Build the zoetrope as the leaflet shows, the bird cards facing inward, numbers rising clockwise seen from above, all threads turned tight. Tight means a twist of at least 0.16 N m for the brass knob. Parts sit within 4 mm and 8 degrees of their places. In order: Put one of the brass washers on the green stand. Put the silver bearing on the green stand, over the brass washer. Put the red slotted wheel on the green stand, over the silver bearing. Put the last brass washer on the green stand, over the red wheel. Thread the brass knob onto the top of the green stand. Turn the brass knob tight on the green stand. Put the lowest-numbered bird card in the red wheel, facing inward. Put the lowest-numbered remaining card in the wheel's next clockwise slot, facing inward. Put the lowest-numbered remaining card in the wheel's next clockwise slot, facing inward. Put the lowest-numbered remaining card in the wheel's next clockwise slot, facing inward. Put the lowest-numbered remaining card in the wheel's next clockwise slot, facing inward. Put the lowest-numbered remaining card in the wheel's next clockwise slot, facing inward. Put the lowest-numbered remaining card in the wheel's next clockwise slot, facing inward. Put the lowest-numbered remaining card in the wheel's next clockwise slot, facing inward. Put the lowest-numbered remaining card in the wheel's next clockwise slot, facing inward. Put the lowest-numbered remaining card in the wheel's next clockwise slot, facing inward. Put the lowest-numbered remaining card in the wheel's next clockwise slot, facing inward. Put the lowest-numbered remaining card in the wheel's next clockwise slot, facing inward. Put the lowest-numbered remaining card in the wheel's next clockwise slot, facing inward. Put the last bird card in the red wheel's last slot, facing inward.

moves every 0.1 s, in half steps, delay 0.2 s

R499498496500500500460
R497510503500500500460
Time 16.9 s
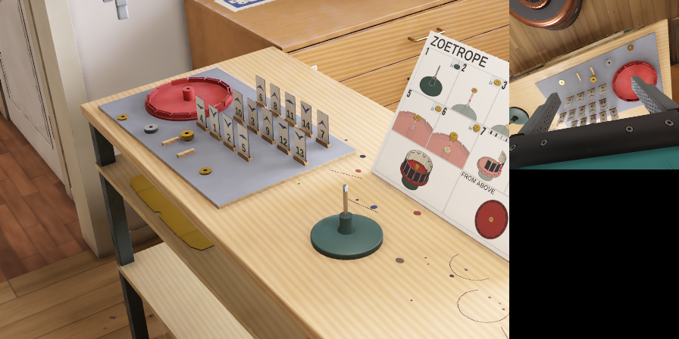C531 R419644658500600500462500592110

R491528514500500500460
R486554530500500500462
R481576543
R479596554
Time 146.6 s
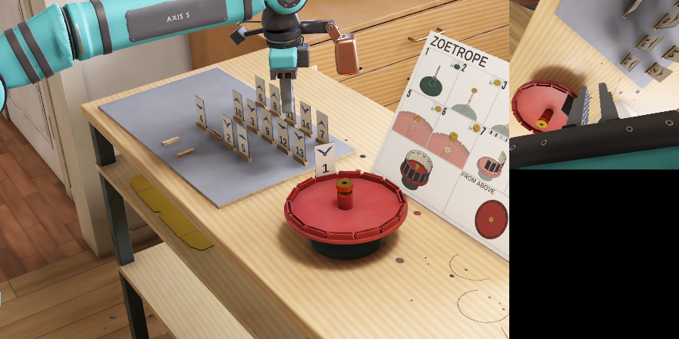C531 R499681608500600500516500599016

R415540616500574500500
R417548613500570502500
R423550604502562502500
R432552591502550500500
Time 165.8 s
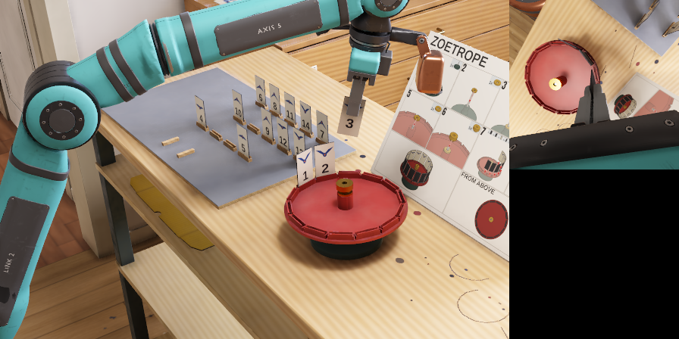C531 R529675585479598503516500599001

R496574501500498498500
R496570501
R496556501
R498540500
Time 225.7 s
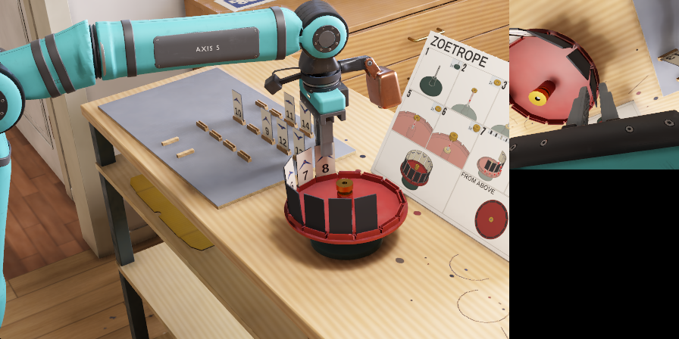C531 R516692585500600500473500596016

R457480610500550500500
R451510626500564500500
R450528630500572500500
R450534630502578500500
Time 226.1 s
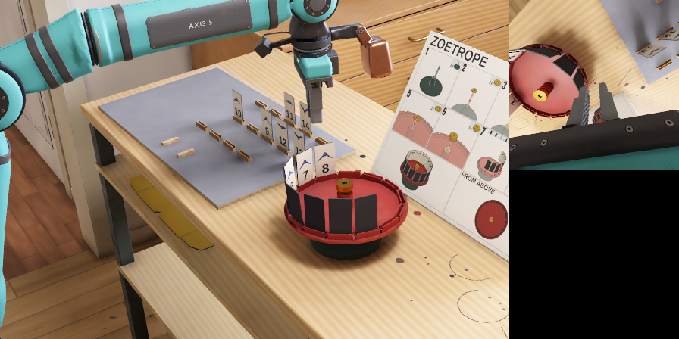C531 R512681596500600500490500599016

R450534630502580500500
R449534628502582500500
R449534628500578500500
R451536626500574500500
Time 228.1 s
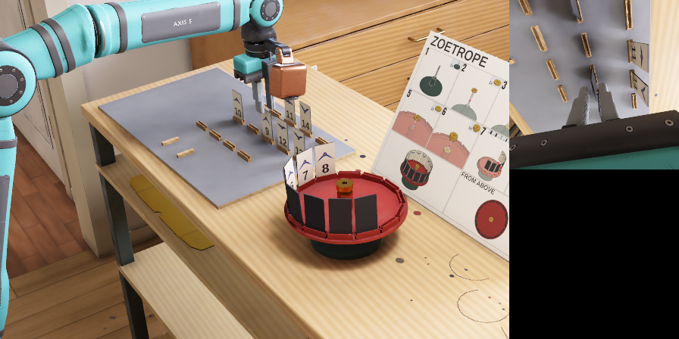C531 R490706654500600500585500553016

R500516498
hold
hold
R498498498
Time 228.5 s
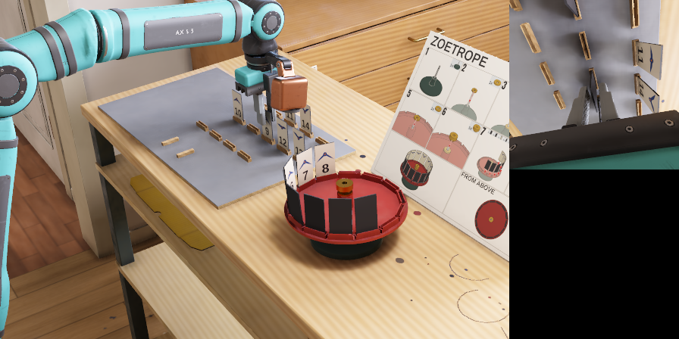C531 R490712653500600500585500553016

hold
hold
hold
R499496496
R501496496
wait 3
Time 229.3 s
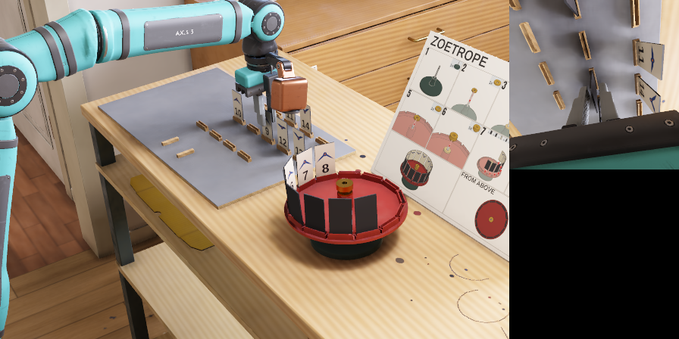C531 R490712653500600500585500553016

R499498496500500502484
hold
hold
hold
R498494498
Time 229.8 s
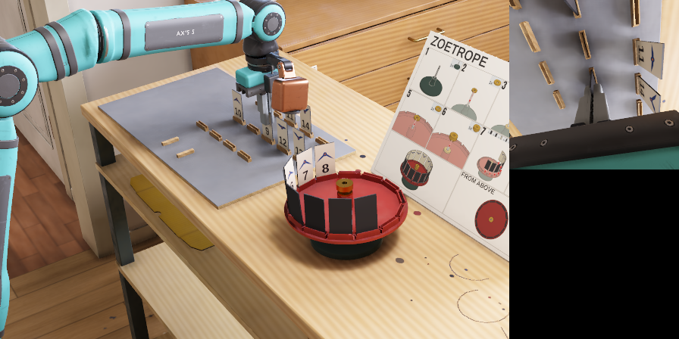C531 R490712653499600500585500553002

R498472498
R498444498
R500408498
R501386494502498500500
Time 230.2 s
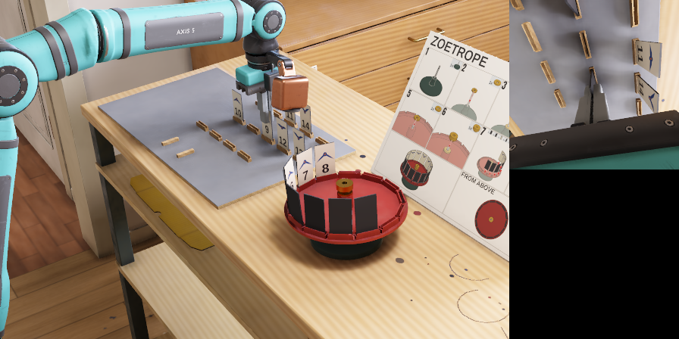C531 R490710653499600500585501553001

R514378470502492500500
R532388442504482501500
R553418406505470505500
R566448383508460508500
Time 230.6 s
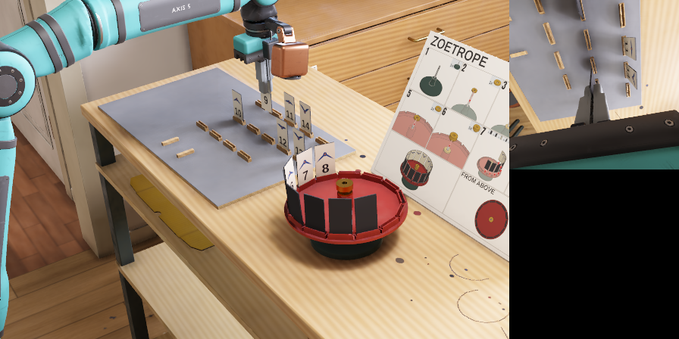C531 R492690651500600501583500556001

R573470369508452508500
R574478364509446510500
R572478365509444510500
R574480364507444511500
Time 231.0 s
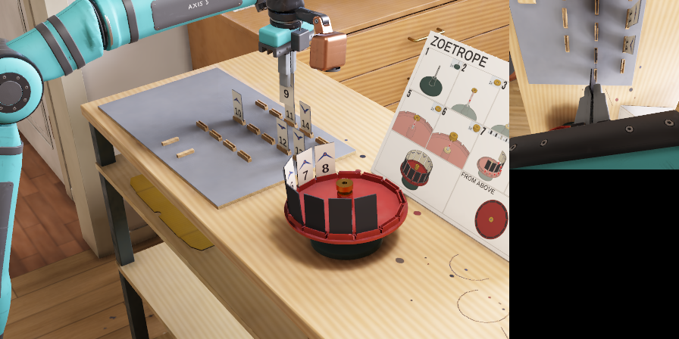C531 R504681630494600505566500575001

R572478365507446511500
R572480367505448511500
R566480374502456510500
R560484386500464508500
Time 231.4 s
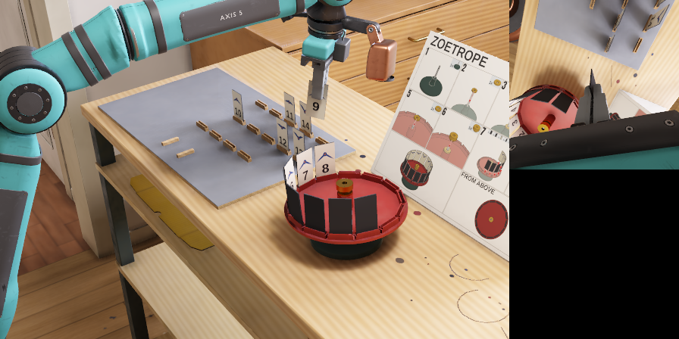C531 R517677606485599506536499593001

R547488409499478506500
R534494435
R518498463500496500500
hold
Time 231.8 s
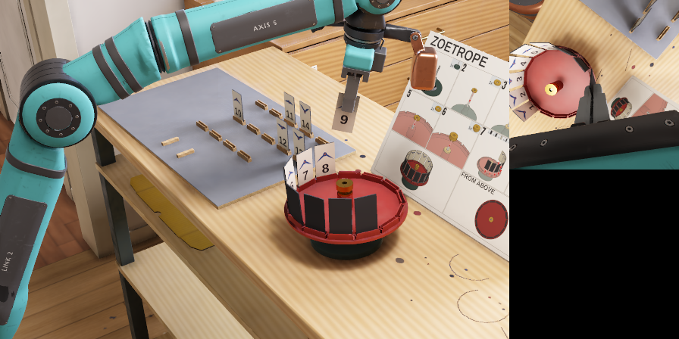C531 R528675587479598504517500599001

hold
R498498500498500500500
hold
hold
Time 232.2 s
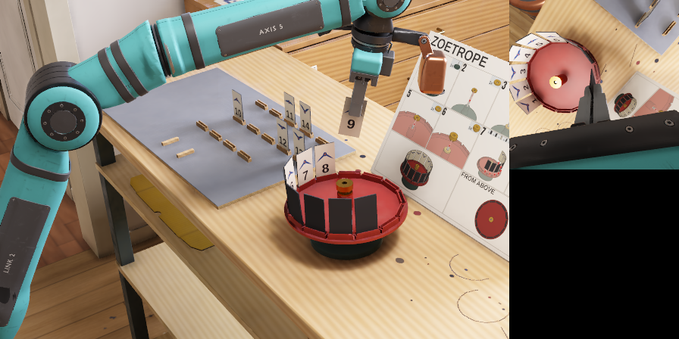C531 R530675584479598504516499599001

hold
hold
R497496503
R495496505
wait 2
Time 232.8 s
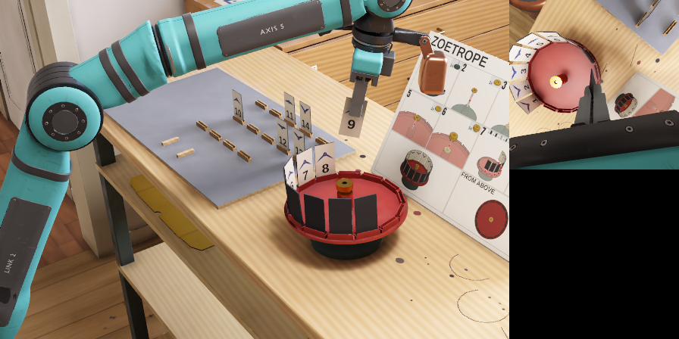C531 R530675584479598503516500599001

hold
R496518501
R497540503
R497564503
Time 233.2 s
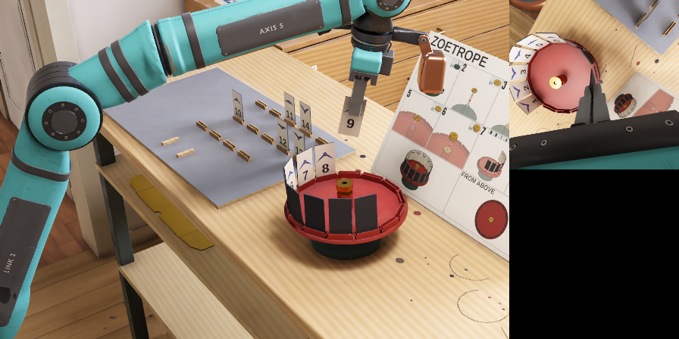C531 R530675584479598503516500599001

R497574503
R496570501502500498500
R496556501
R498538500
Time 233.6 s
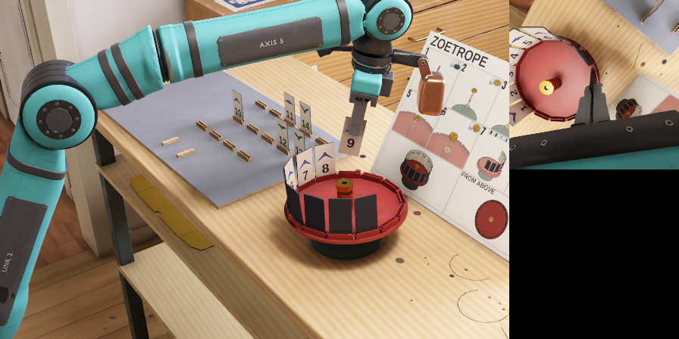C531 R530687585479598503516500599001

R498526500
R498518500
R498512500
R500506500500502500500
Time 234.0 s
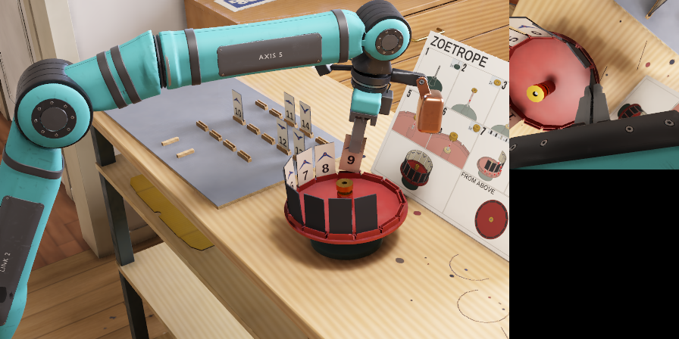C531 R530694585479598504516499599001

R502502500500504498500
R498500500497504488500
R492500500495504479500
R486500503493504471500
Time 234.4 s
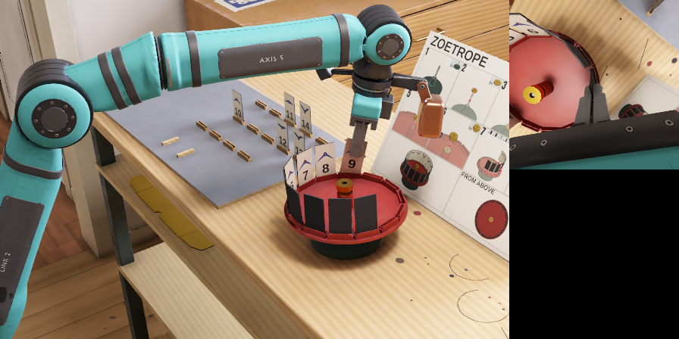C531 R530696585480598504517499599001

R484502504493502469500
R484502504495494477500
R480500504499486486500
R472498502501470496500
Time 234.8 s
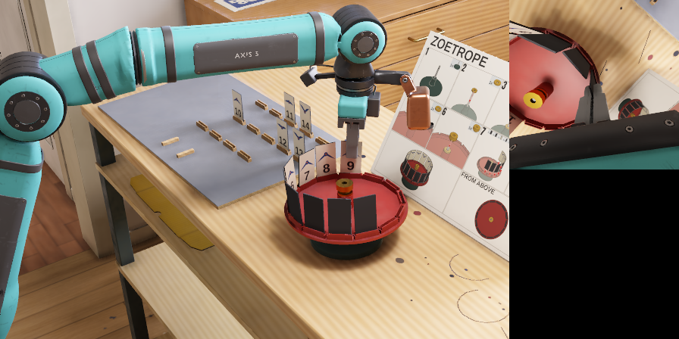C531 R528697585497600501519500598001

R460498503500456500500
R453496500500448500500
R452496498500446500500
R460498497500458500500
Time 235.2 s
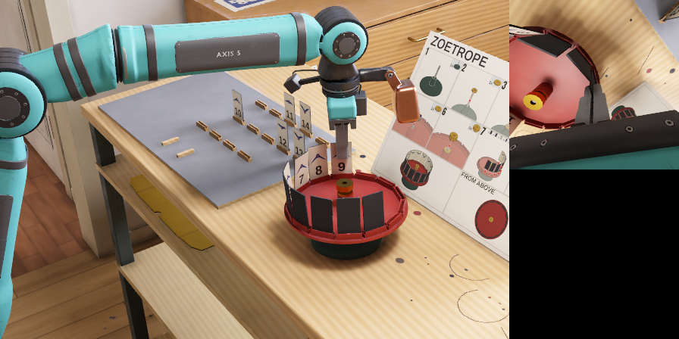C531 R523697585500600500499500600001

R472498496500470500500
R485498497
R494498499500494500500
hold
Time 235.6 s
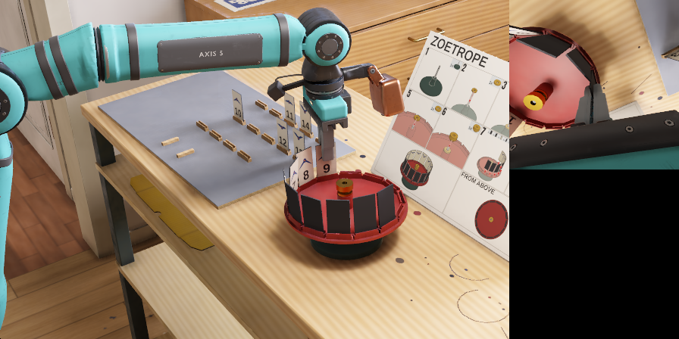C531 R517697585500600500474500597001

hold
R498496500500500500515
hold
hold
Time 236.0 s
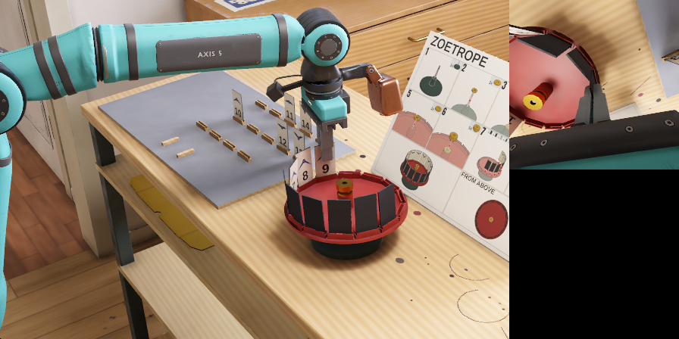C531 R517697585500600500473500596001

hold
R496494501
R496476501
R497452503
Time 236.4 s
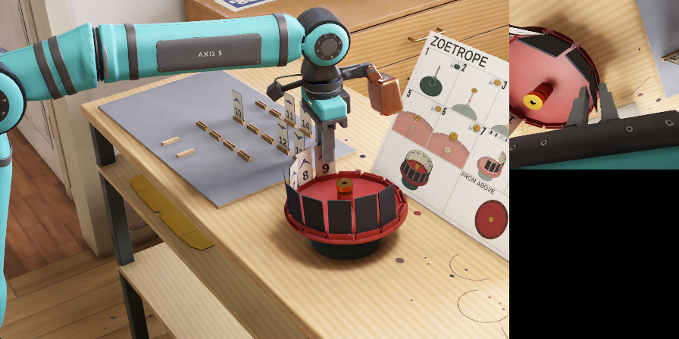C531 R517697585500600500473500596016

R493426514500504500500
R484414530500510500500
R468428567500520500500
R451454601500532500500
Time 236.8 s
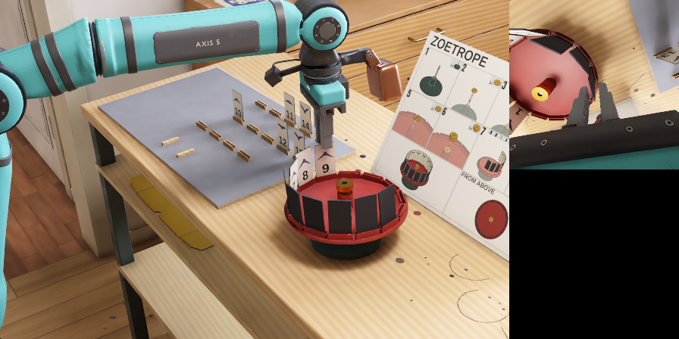C531 R516688586500600500474500597016

R442480626500542500500
R440494633500548500500
R440504633500552500500
R440508633500556500500
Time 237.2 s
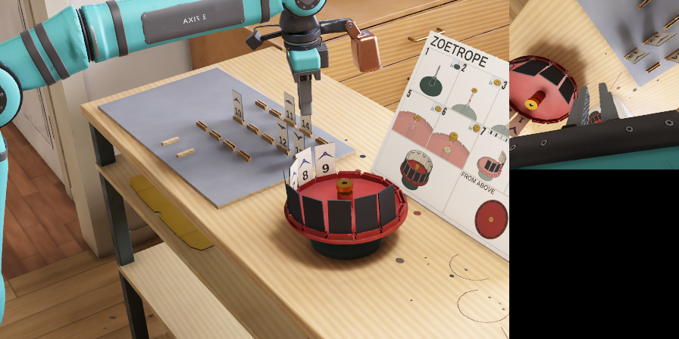C531 R508681604500600500494500600016

R440512633502558500500
R441514630502560500500
R441520628502560502500
R441524628502558502500
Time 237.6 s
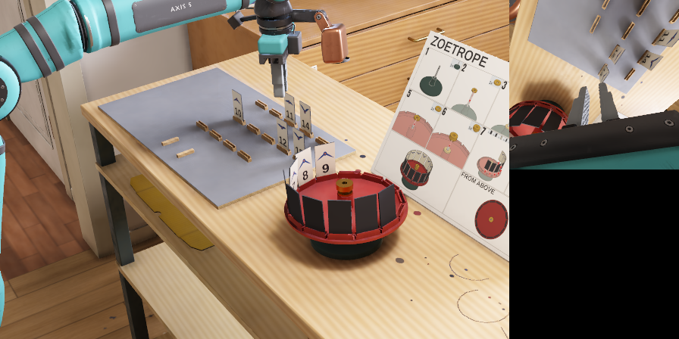C531 R497682628501600500529500596016

R441530628502556502500
R440534626500554500500
R442538626500552500500
R445540621502548500500
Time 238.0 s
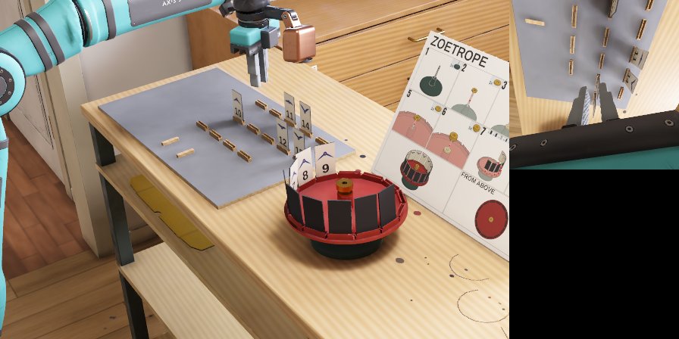C531 R487687651500600500561500579016

R451542610502540502500
R459542589502530502500
R471542562502518502500
R483540535
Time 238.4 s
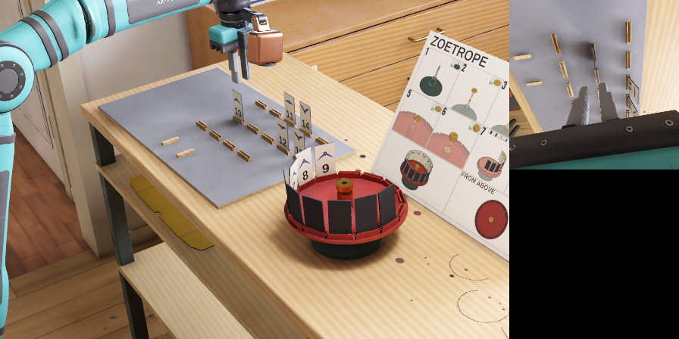C531 R477695672500600500581500558016

R492524512
R497508503500500500500
hold
R498498498
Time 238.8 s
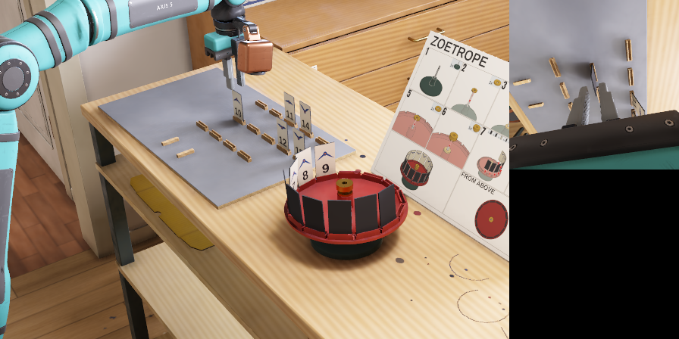C531 R474701679500600500584500554016

hold
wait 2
R501496496
R501496494
hold
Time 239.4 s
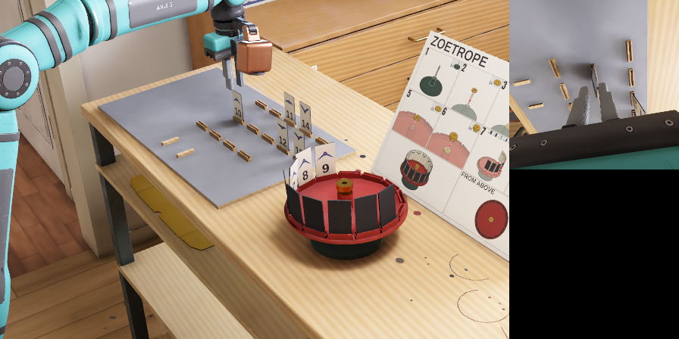C531 R474702679500600500584500554016

hold
hold
R499512496
R499526496
R499540496
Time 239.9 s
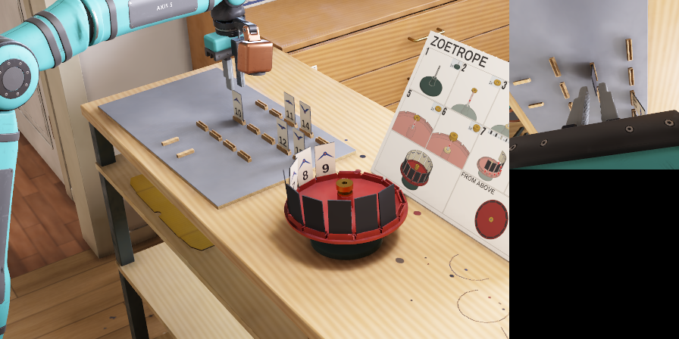C531 R474702679500600500584500554016

R500542498
R499536496
R500528498
R499514496
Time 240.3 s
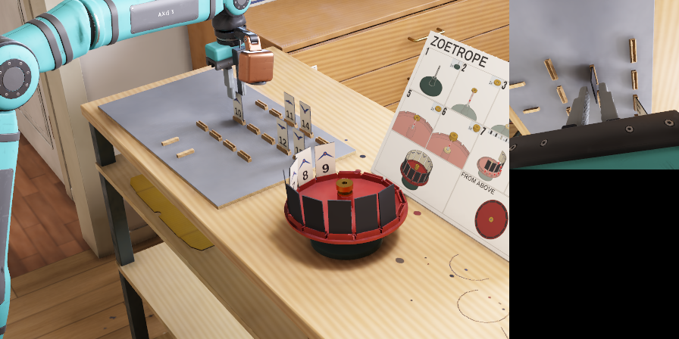C531 R474708678500600500584500554016

R498506498
hold
hold
hold
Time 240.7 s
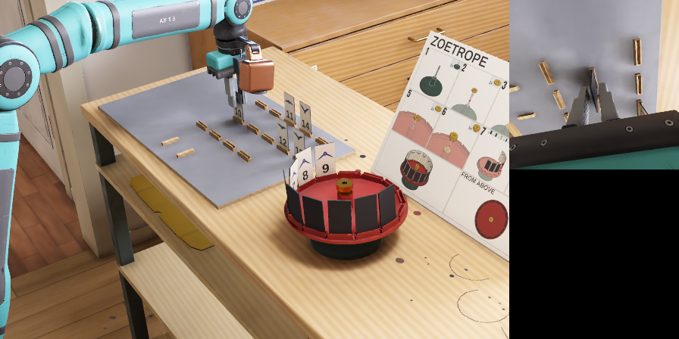C531 R474712678500600500584500554016

R499496496502500500484
hold
hold
hold
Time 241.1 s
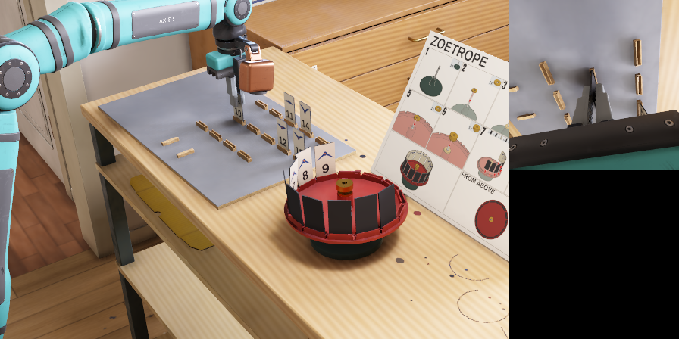C531 R474712678500600500584500554002

R500494498
R500472498
R500444498
R498408498
R501384494
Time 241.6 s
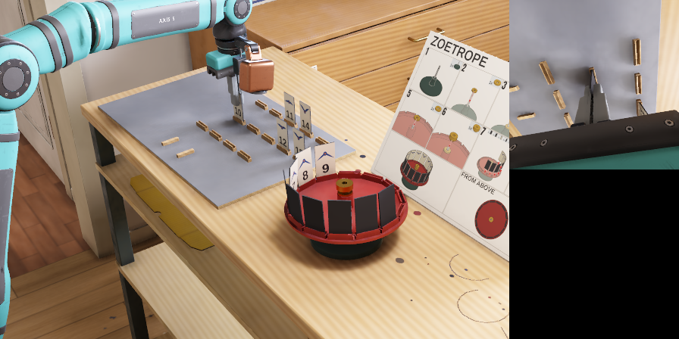C531 R474711678500600500584500554001

R515378468500494502500
R535390437502488502500
R556422403505480503500
R569452380505472505500
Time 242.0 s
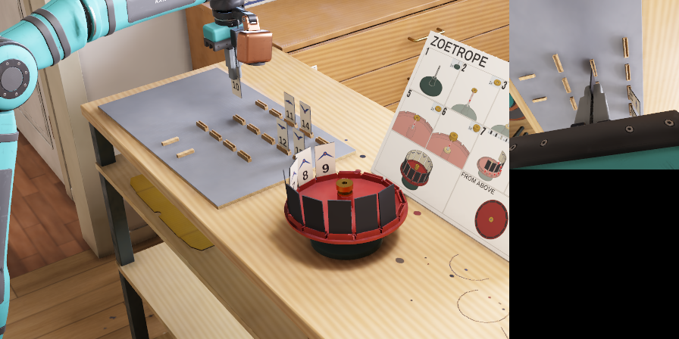C531 R475693677500600501584500554001

R575476368505466505500
R576482364506464507500
R576484364506462507500
R576484364506460507500
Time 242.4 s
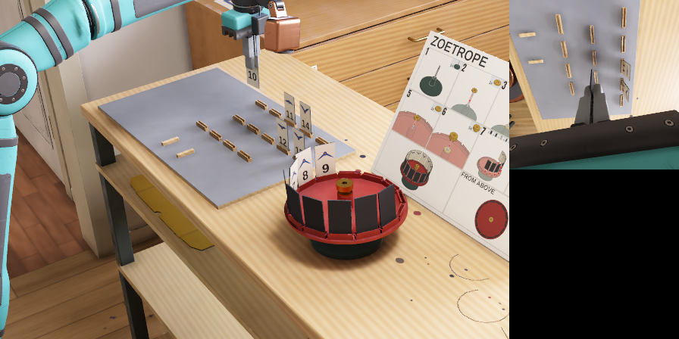C531 R486682658497600504574500567001

R576484364506458507500
R575484362506458507500
R575484362504460507500
R575484362504460507500
